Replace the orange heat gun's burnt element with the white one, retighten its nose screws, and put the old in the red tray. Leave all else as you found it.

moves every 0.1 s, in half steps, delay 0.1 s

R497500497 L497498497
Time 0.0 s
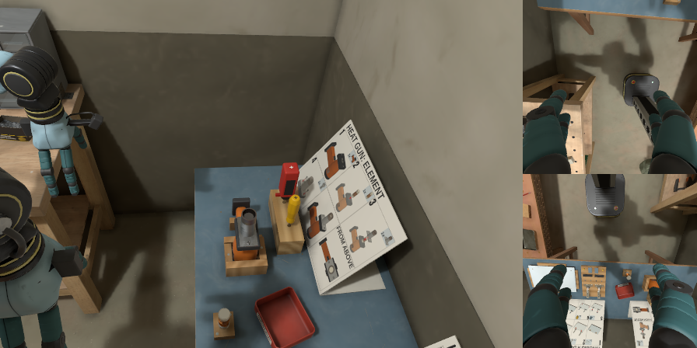C547 R446616295500600500481500598112t519434631i519566631m481566631r481434631e405590237 L411645383500600500519500402112t519566631i519434631m481434631r481566631e336605382

hold
Re514510498
Re523516496
Re529520493
Re529522496
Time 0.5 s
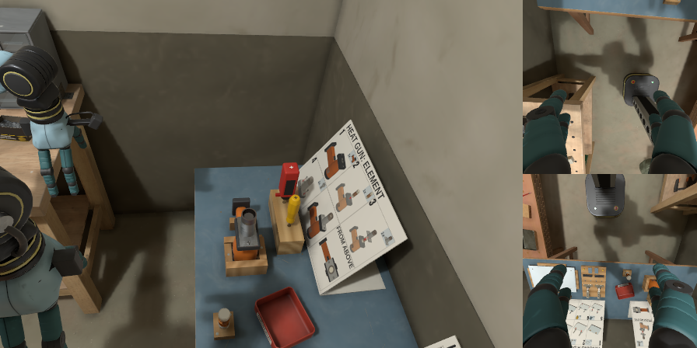C547 R446616296500600500481500598112t519434631i519566631m481566631r481434631e408592237 L411645383500600500519500402112t519566631i519434631m481434631r481566631e336605382

hold
hold
hold
hold
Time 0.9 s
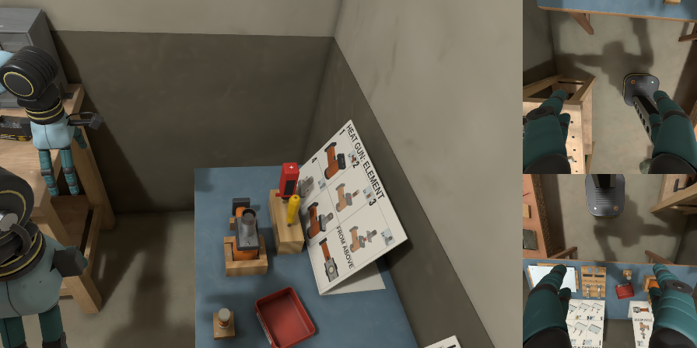C547 R446616295500600500481500598112t519434631i519566631m481566631r481434631e410593236 L411645383500600500519500402112t519566631i519434631m481434631r481566631e336605382

hold
hold
B501501500
B505505499
B512511499
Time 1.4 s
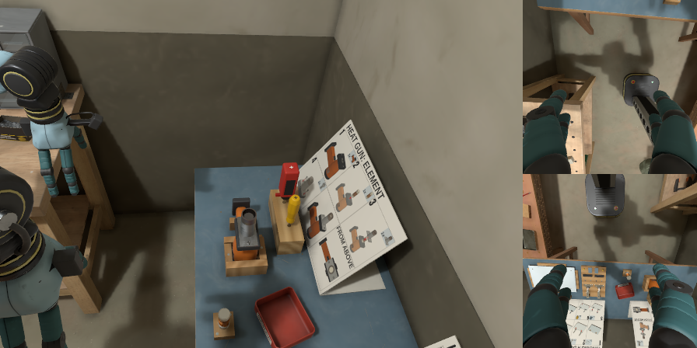C547 R446616295500600500481500598112t519434631i519566631m481566631r481434631e410593236 L411645383500600500519500402112t519566631i519434631m481434631r481566631e336605382

B519517498
R504502504 B525522497
B531528496
B537533496
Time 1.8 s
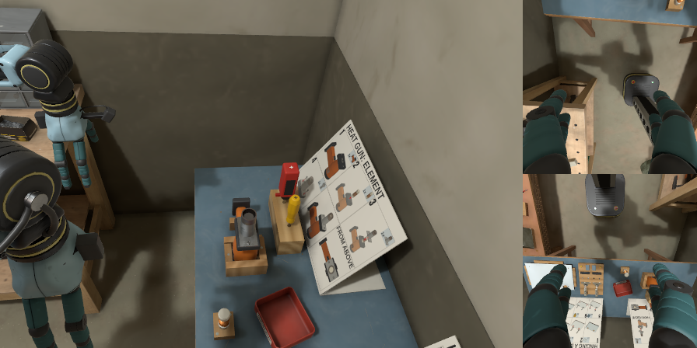C547 R454616304500600500482500598112t519434631i519566631m481566631r481434631e419594247 L419645391500600500518500402112t519566631i519434631m481434631r481566631e346604394

B542537496
B546541495
B549544494
B551546494
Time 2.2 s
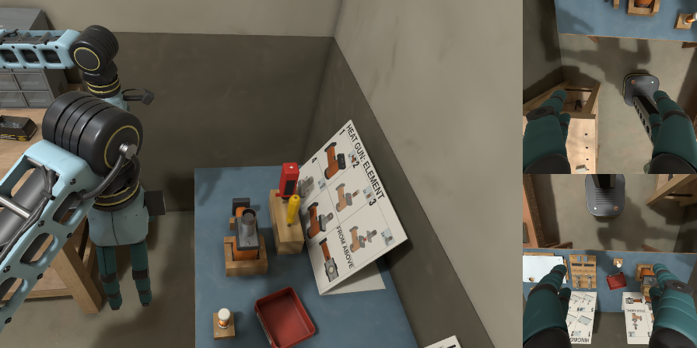C547 R467616319500600500483500599112t519434631i519566631m481566631r481434631e430594261 L433645407500600500517500401112t519566631i519434631m481434631r481566631e358604408

B553547494
B554548494
B554548494
B552548494
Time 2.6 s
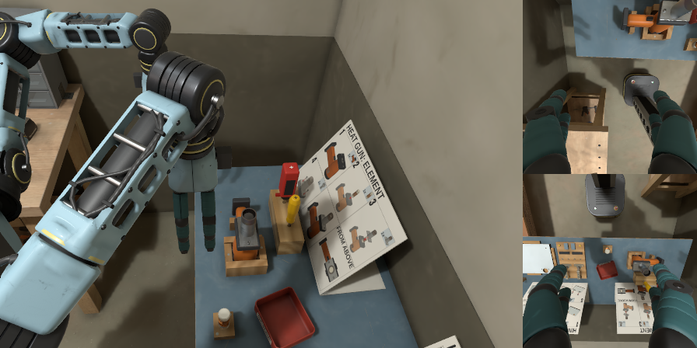C547 R486616341500600500485500599112t519434631i519566631m481566631r481434631e448593282 L454645429500600500515500401112t519566631i519434631m481434631r481566631e379604431

B550546495
B548543495
B545539495
B540536495
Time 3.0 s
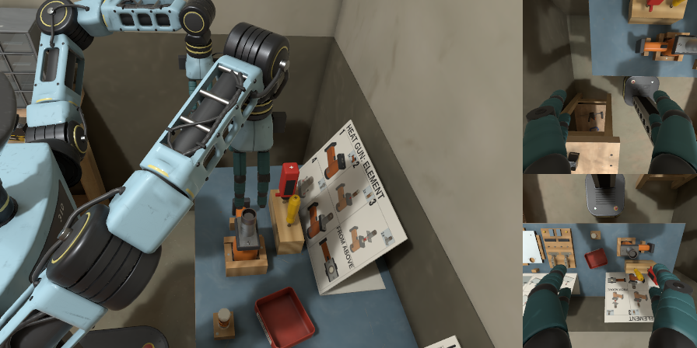C547 R505616362500600500486500599112t519434631i519566631m481566631r481434631e465593303 L474646451500600500514500401112t519566631i519434631m481434631r481566631e399605454

B535532496
B529526497
B523520498
B517515498
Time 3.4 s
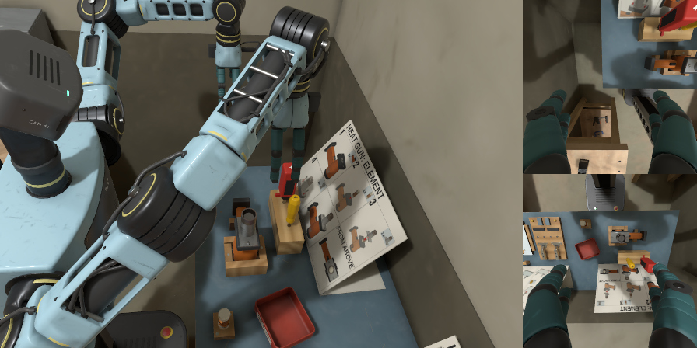C547 R520616377500600500487500599112t519434631i519566631m481566631r481434631e480593320 L490646466500600500513500401112t519566631i519434631m481434631r481566631e415605471

B510509499
hold
hold
hold
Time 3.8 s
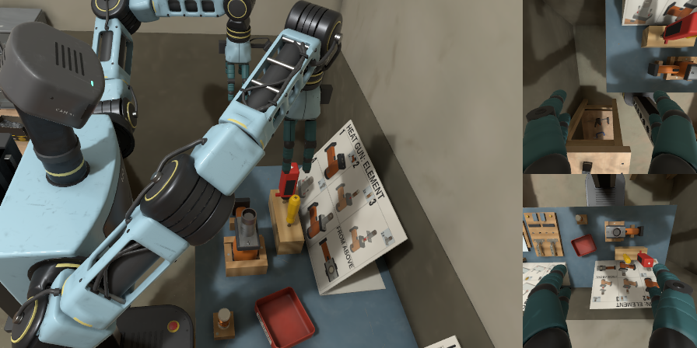C547 R523616380500600500488500599112t519434631i519566631m481566631r481434631e482593322 L493645469500600500512500401112t519566631i519434631m481434631r481566631e418604474

hold
hold
hold
hold
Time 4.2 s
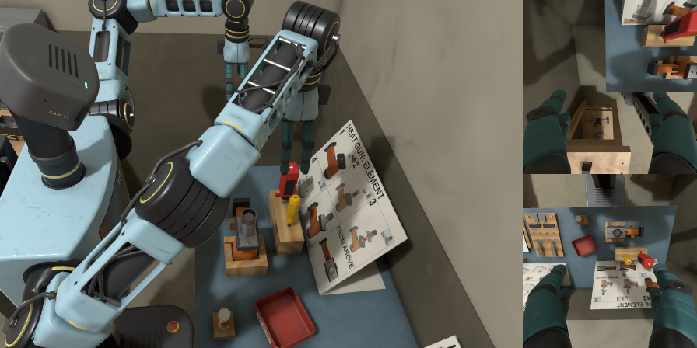C547 R522616380500600500488500599112t519434631i519566631m481566631r481434631e482593323 L493645469500600500512500401112t519566631i519434631m481434631r481566631e418605474

hold
hold
hold
hold
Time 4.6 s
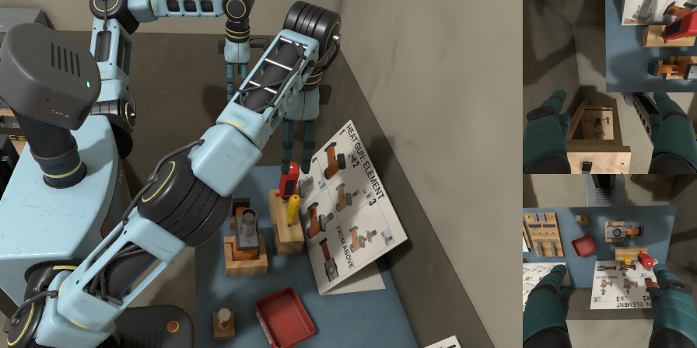C547 R522616380500600500488500599112t519434631i519566631m481566631r481434631e482593323 L493645469500600500512500401112t519566631i519434631m481434631r481566631e418604474

hold
hold
L496498501497500497500
L493498507492502494500
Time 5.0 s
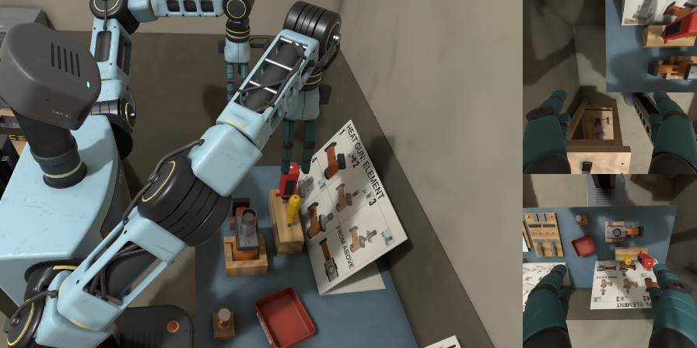C547 R522616380500600500488500599112t519434631i519566631m481566631r481434631e482593323 L493645469500600500512500401112t519566631i519434631m481434631r481566631e418605474

L489500515486504488500
L489504518480508483500
L495510515476514479500
L504514507470522476500e491594532
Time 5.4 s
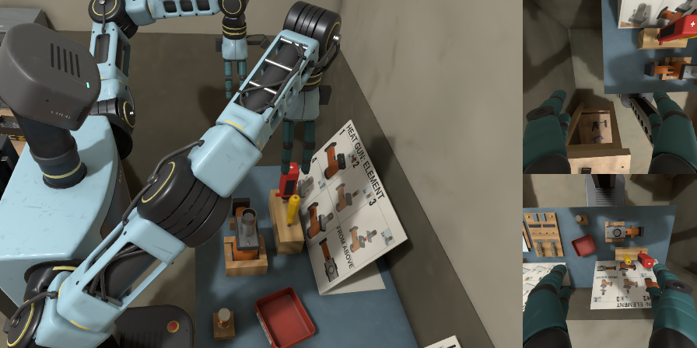C547 R522616380500600500488500599112t519434631i519566631m481566631r481434631e482593323 L492645471505600493510493401112t519566631i519434631m481434631r481566631e415610476

L517516492469530471500e508610533
L534516472468540467500e531618531
L552514448471550467500
Re500502506 L571514423476562468500e590604513
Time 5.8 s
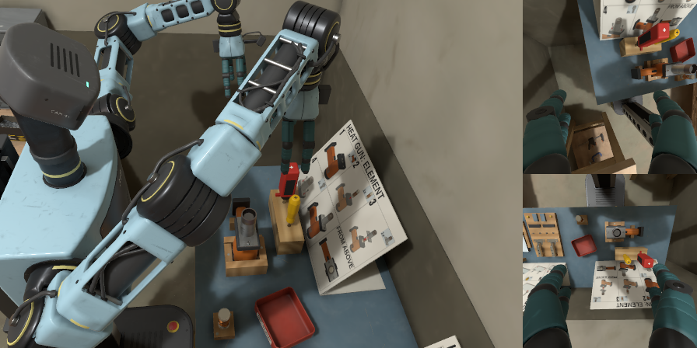C547 R522616380500600500488500599112t519434631i519566631m481566631r481434631e482593323 L494648471518595474494475403112t519566631i519434631m481434631r481566631e415626482

L583516395487576471500e617590502
Re500502506 L592524372501588475500e639562487
L590534352518598481500e651530474
L579540348533602486500e646506462
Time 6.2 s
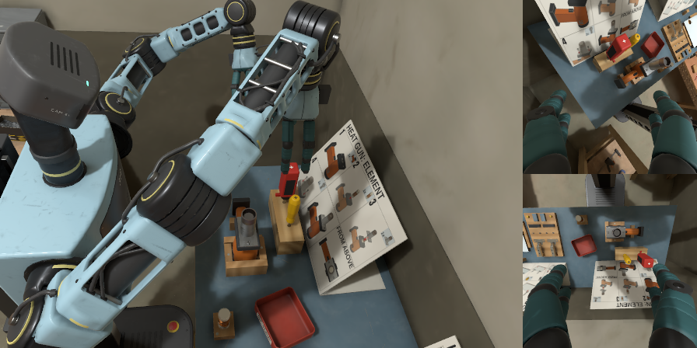C547 R522616380500600500488500599112t519434631i519566631m481566631r481434631e482593323 L509652454517589457448472420112t519566631i519434631m481434631r481566631e437643482

L563540357544600490500e638480453
L548536374550592493500e619466450
L532528395551582494500e599454446
Re501504504 L524520419548568494500e579452450
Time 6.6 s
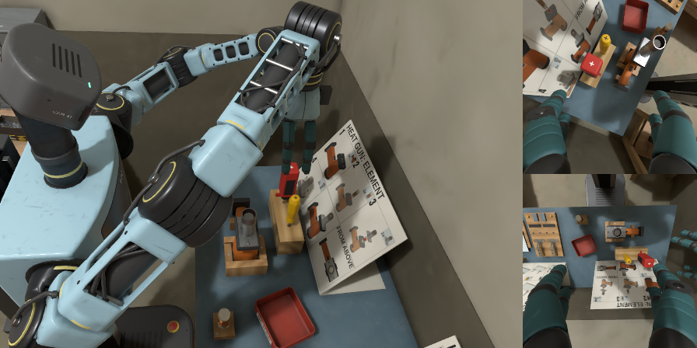C547 R523616380500600500488500599112t519434631i519566631m481566631r481434631e482593323 L519658434503595471414488450112t519566631i519434631m481434631r481566631e454641476

L517514441543554497500e557456459
L512508460534540496500e544466465
L507502475523526498500e525472477
Le513488488
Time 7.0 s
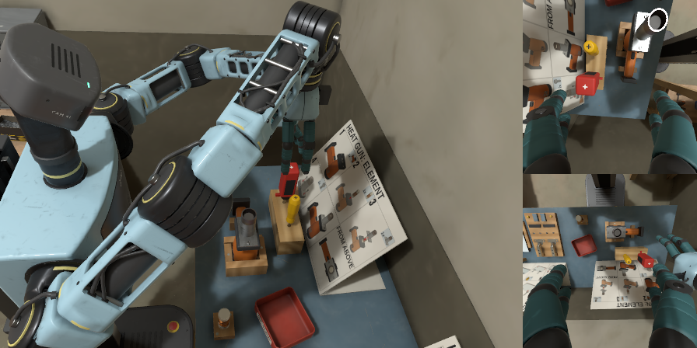C547 R522616380500600500488500599112t519434631i519566631m481566631r481434631e482593323 L522661424499600495402498481112t519566631i519434631m481434631r481566631e465634469

hold
L497498497
hold
hold
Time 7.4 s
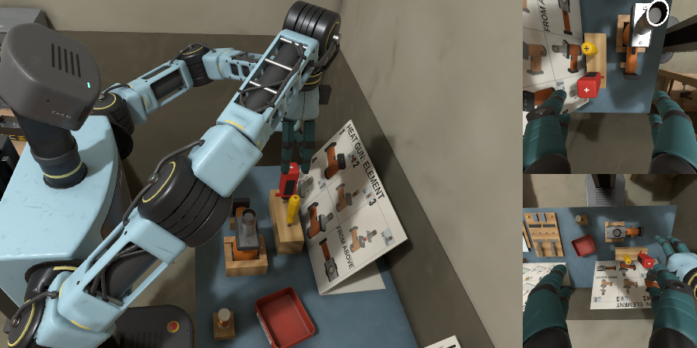C547 R522616380500600500488500599112t519434631i519566631m481566631r481434631e482593323 L523661423500600500401500486112t519566631i519434631m481434631r481566631e467632467

hold
hold
L496498496
L495496494
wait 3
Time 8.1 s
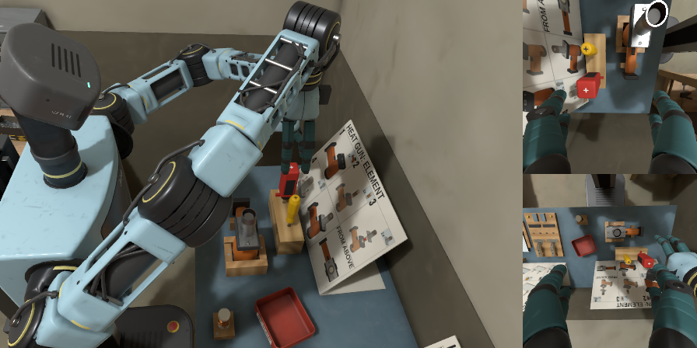C547 R522616380500600500488500599112t519434631i519566631m481566631r481434631e482593323 L522661422500600500401500486112t519566631i519434631m481434631r481566631e467632467

hold
L520506501t500488500i500512500m500512500r500488500e509494492
L541514504e514484485
L562528506t500489500i500511500m500511500r500489500
L569542508500500497500t500489499i500510499m500510499r500490499
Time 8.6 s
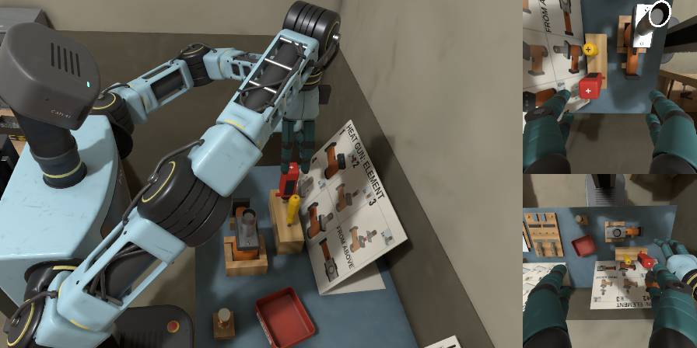C547 R522615380500600500488500599112t519434631i519566631m481566631r481434631e482593323 L525662422499600500401499487099t519557632i519442632m481442632r481558632e468631466

L554548506t500489500i500511500m500511500r500489500
L532546503t500489500i500511500m500511500r500489500
L511532501t500495500i500510500m500510500r500490500
Lt500495500i500504500m500504500r500496500
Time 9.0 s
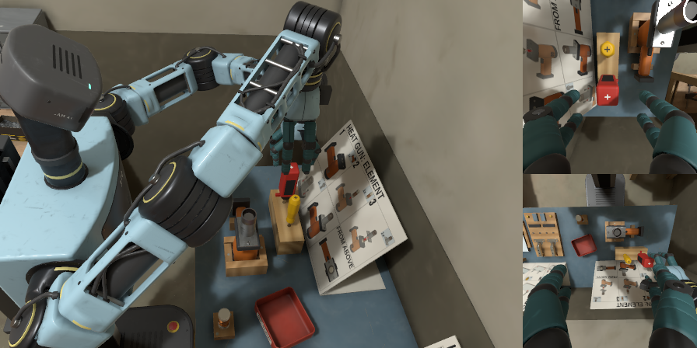C547 R523616380500600500488500599112t519434631i519566631m481566631r481434631e482594323 L534669424499600500401499487075t519544631i519454631m481454631r481546631e471632463

L499506499i500504500m500504500r500496500
Lt500494500i500507500m500507500r500493500
Lt500499500i500502500m500502500r500498500
Lt500494499i500508499m500508499r500492499
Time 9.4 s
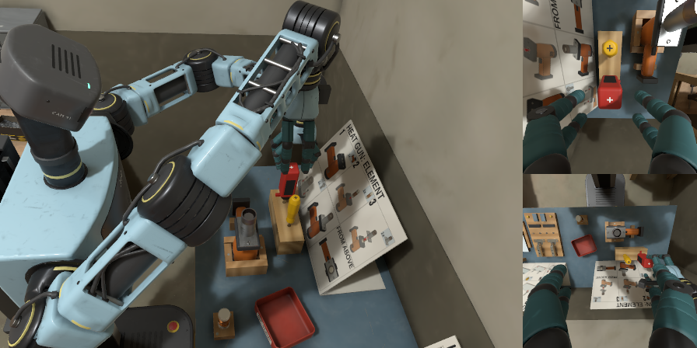C547 R522616380500600500488500599112t519434631i519566631m481566631r481434631e482594323 L535671424500600500401500487061t519538631i519461631m481461631r481539631e471633463

L497508497t500498500i500502500m500502500r500498500
L497526497t500493499i500509499m500509499r500491499
L497548497501500501500t500500501i500499500m500499500r500501500
L497566497t500501500i500499500m500499500r500501500
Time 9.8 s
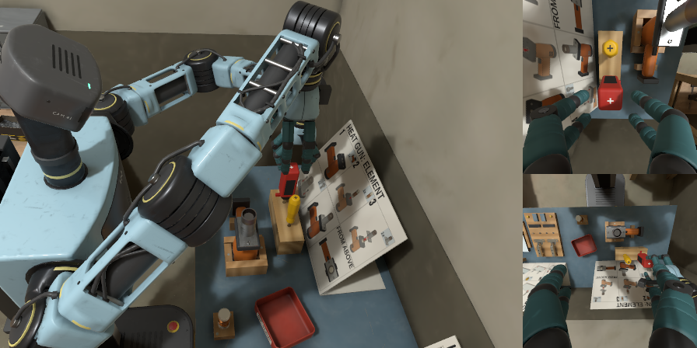C547 R522616380500600500488500599112t519434631i519566631m481566631r481434631e482594323 L535672424500600500401500487053t519535631i519465631m481465631r481535631e471634463

L497574497
L497576497
L499570499
L496558498
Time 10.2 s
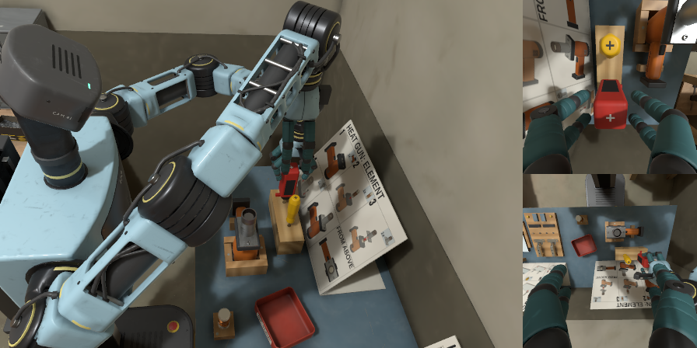C547 R522616380500600500488500599112t519434631i519566631m481566631r481434631e482594323 L535683424500600500401500486055t519536631i519465631m481465631r481535631e471638464

L497540497
hold
hold
hold
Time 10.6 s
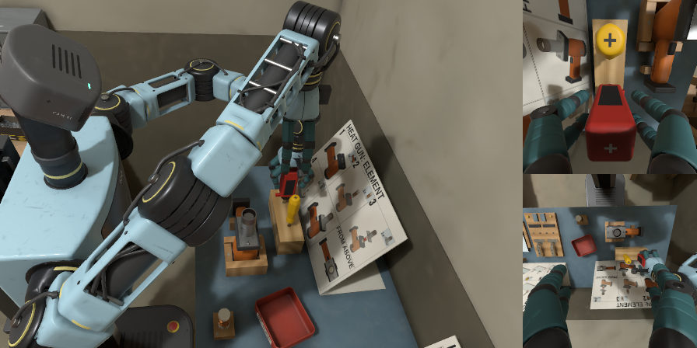C547 R522616380500600500488500599112t519434631i519566631m481566631r481434631e482594323 L535691424500600500401500487055t519536631i519465631m481465631r481535631e470642464

Lt500488500i500512500m500512500r500488500
hold
Lt500488500i500512500m500512500r500488500
Lt500498499i500504499m500504499r500496499
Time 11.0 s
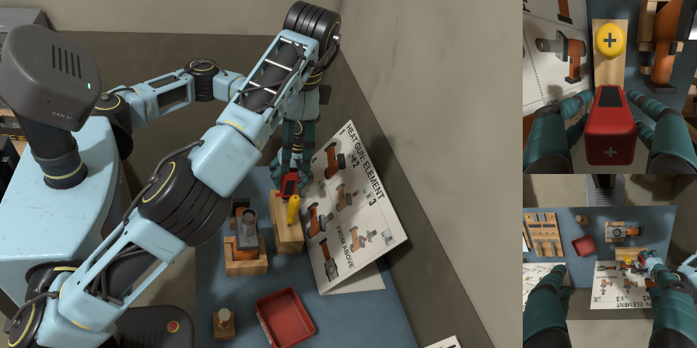C547 R522616380500600500488500599112t519434631i519566631m481566631r481434631e482594323 L535692424500600500401500487040t519528631i519471631m481471631r481529631e470642464

Lt500489496i500518494m500518494r500483494
Lt500480492i500532486m500533486r500469486
Lt500475490i500538482m500539481r500462482
Lr500463482
Lt500480493i500533485m500535484r500466485
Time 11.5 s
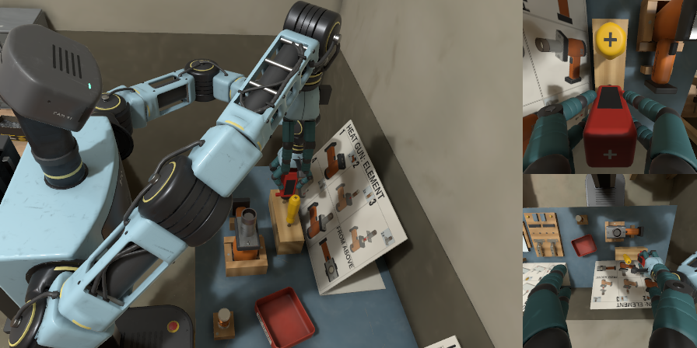C547 R522616380500600500488500599112t519434631i519566631m481566631r481434631e482594323 L535692424500600500401500487033t519524630i519475630m481474631r481526631e470642464

Lt500485496i500525491m500527490r500473490
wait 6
R496504493503504503500t500512500i500488500m500488500r500512500 L499470499e501480499
R495512486507510507500 L499442499e506474497
R496526474513522518500t500511500i500489500m500489500r500511500 L497406497e507462493
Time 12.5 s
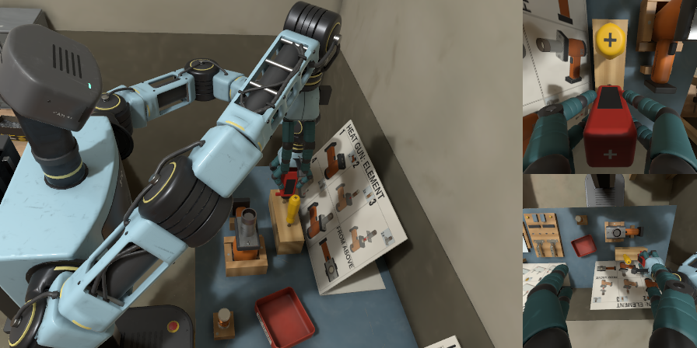C547 R522616380499600500489500599105t519440632i519561632m481561632r481439632e482594323 L535690424500600500401500487033t519524630i519475630m481474631r481526631e470641464

R495542461520532528500t500502500i500500499m500500499r500500499 L495382494t499484494i500527489m500529488r500471488e506456492
R493556450526542538500t500508500i500488501m500488501r500512501 L484368482500498500500t499481494i500531487m500533486r500467486
R493564444530550543500t500504500i500496500m500496500r500504500 L469362469500496500500t499479492i500534484m500536483r500464483
R492568440532554547500 L447362451500492500500t499477491i500536482m500538481r500463481e498426489
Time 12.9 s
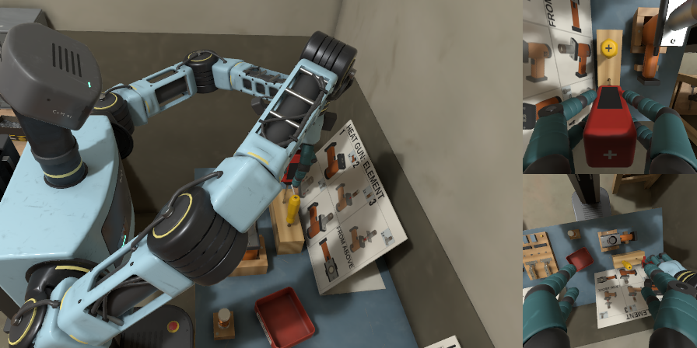C547 R522624374483597515511487598082t519451632i519549632m481549632r481451632e490595305 L533670422500600500401500486033t519524630i519475630m481474631r481526631e471633463

R489570440533556548500t500506500i500491500m500491500r500509500e549570357 L430364434500490500500e489410488
R489570440534556550500t500515500i500477499m500477499r500523499e542590355 L412378420500490500500r500463482e482402486
R489572440536556549500t500503500i500496500m500496500r500504500e531608359 L400398410499490501500e484418485
R490572439534556547500t500494499i500508499m500508499r500492499e511608363 L397436407e489444485
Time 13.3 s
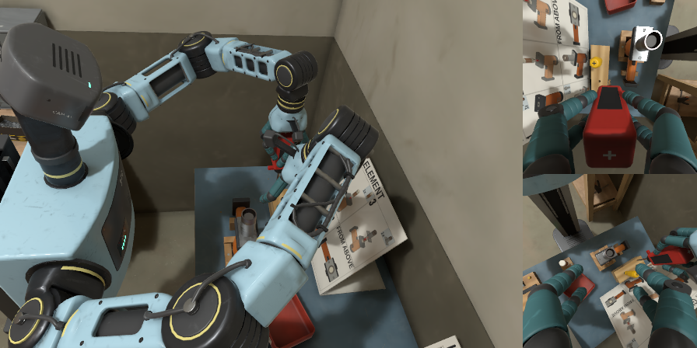C547 R520636365468586540545477586059t519461632i519536632m481536632r481464632e496606281 L521650411501600500402501481032t519524630i519475630m481474631r481525630e469619462

R490574439533556548500i500514499m500514499e490598369 L401472411
R492574440533554548500e471596372 L419498428500498503500
R490574441533554548500e461602382 L439508447
R490574444533554548500 L462508470
